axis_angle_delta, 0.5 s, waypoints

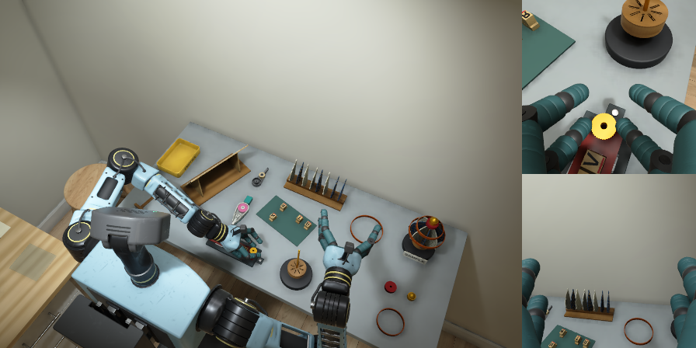R 369 -390 458, 98 19 -9, 18 -98 -7, 112, tips 19 -66 131, 19 66 131, -19 66 131, -19 -66 131. L 377 -116 69, 28 -69 -67, -93 -37 0, 33, tips 19 24 131, 19 -25 131, -19 -24 136, -19 14 135. Base. Camera -181 -451 1366, 52 29 -80, 46 -89 -1

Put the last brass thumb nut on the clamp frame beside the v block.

right position: 0.0 0.0 0.0; rotation: -1.00 -0.05 0.03 0.1; middle: 0.0 0.0 0.0
left position: -0.3 0.6 -0.3; gripper: 3.3; index: 0.0 0.0 0.0; middle: 0.0 0.6 -0.2; ring: 0.0 -0.5 -0.2
